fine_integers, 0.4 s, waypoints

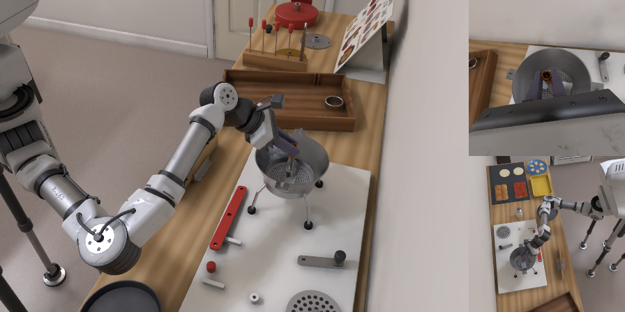R 812 234 1023, 71 29 -64, 38 -93 1, 18. Base. Camera 914 -488 1671, -24 69 -69, 94 33 0
81194,23384,102340,-26585,-5259,-12490,1825,0,0,0

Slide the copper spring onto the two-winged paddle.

81292,23386,98652,-26590,-5259,-12477,1303,-10,22,0
